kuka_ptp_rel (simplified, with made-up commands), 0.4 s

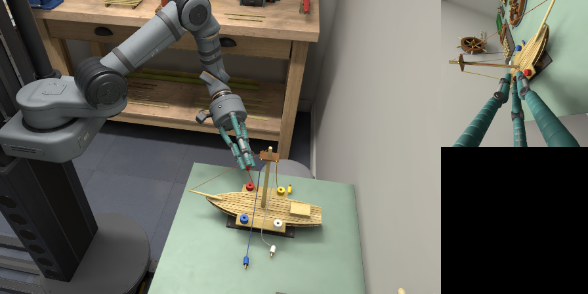R joints -7 -37 57 114 -97 84 1, 592 17 119, 47 -80 -37, -81 -22 -54, 15. Torso joints 706. Base. Camera 650 -666 801, -14 73 -67, 98 19 0

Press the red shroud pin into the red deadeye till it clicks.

PTP_REL {A1 -0.18, A2 0.06, A3 15.05, A4 -3.97, A5 -13.84, A6 17.85, A7 -0.25}
GRIP(8.6)
